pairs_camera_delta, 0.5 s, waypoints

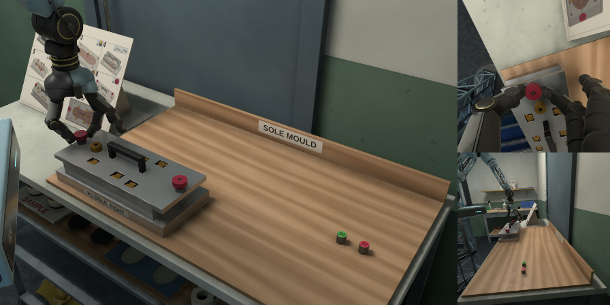R -369 -50 1191, 1 84 55, 83 -31 46, 25, tips 0 -26 175, 30 95 176, 0 22 178, -30 95 176. Base. Camera 729, 0 -84 -55

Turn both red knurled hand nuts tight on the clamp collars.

position x=-1 y=-1 z=+0 rotation rx=-0.2 ry=-53.0 rz=-34.6 grip=-14 thumb thumb_x=+0 thumb_y=+22 thumb_z=-9 index index_x=+0 index_y=+0 index_z=+0 middle middle_x=+0 middle_y=-35 middle_z=-17 ring ring_x=+0 ring_y=+0 ring_z=+0 | base forward=+0 left=+0 turn_left=+0.0
